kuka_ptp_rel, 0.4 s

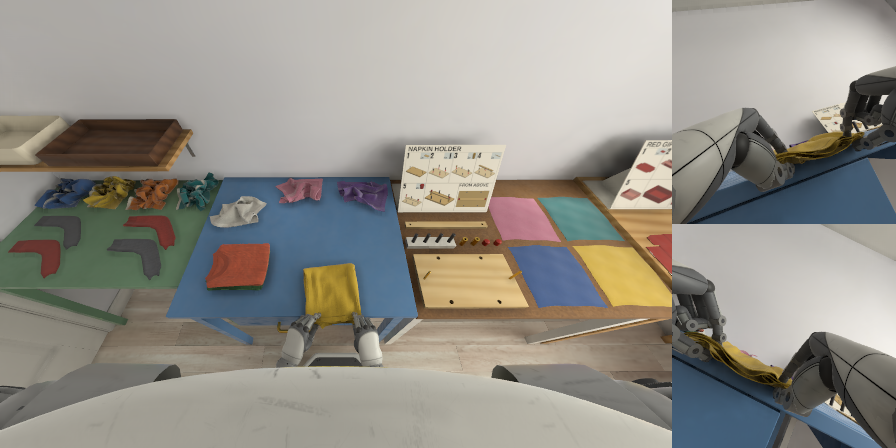R joints -17 20 -54 71 -131 -61 153, 310 -62 788, 80 21 -56, 57 1 82, 0, tips 17 40 133, 17 63 135, 7 48 68, -11 47 60. L joints -29 10 -40 81 13 46 -4, 308 63 788, 73 -46 -51, -57 0 -82, 0, tips 17 -42 133, 19 -62 135, 7 -49 68, -11 -47 60. Torso joints 900. Base. Head 0 54. Camera 123 0 1589, 59 0 -81, 0 -100 0

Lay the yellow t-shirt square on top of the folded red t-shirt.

R: PTP_REL {A1 -2.83, A2 1.89, A3 1.88, A4 8.43, A5 2.03, A6 6.10, A7 -4.14}
R: GRIP(0.4)
R: SET_thumb({thumb_x -0.9, thumb_y 0.3, thumb_z -0.1})
L: PTP_REL {A1 -3.30, A2 0.74, A3 1.19, A4 8.40, A5 -0.79, A6 -7.57, A7 0.43}
L: SET_index({index_x -0.7, index_y 1.2, index_z -0.6})
